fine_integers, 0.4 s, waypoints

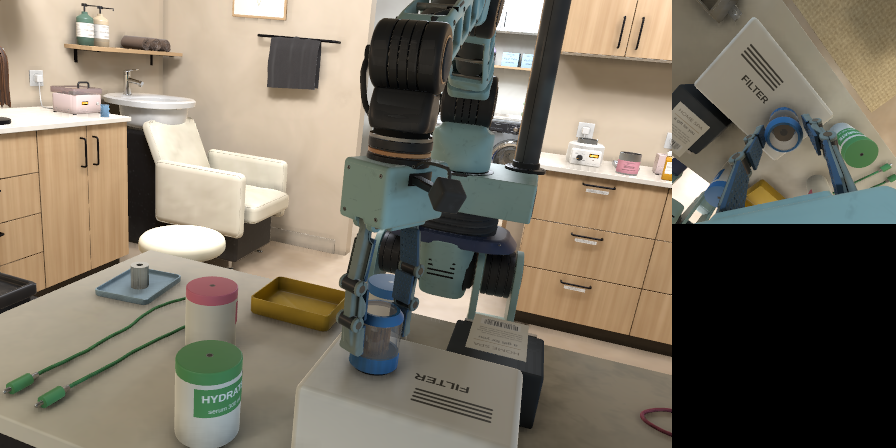R 697 22 1004, 0 0 -100, 90 -44 0, 63. Base. Camera 1230 146 1275, -91 -31 -28, -35 93 9
69717,2211,100443,-26643,-16598,22,6308,0,0,0

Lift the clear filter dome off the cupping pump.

69721,2234,100510,-26644,-16721,93,1335,8,-5,0
